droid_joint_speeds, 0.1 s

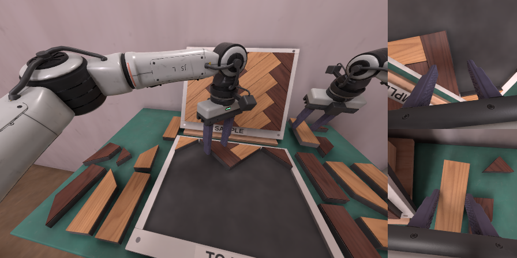R joints 118 45 -120 71 -79 70 31, 637 -374 67, 34 -5 -94, -15 -99 0, 53. L joints 106 6 -92 74 -74 94 -72, 476 -20 65, 0 0 -100, -63 78 0, 61. Torso joints 372. Base. Camera 157 11 373, 79 11 -60, 14 -99 0

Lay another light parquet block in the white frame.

[0.45, 0.44, -0.19, 1.07, -0.30, 0.12, 1.02, 0.66, 0.14, 0.78, -0.05, 1.11, 0.12, -0.11, -0.17, 0.46, 0.024, 0.000, 0.000, 0.00]
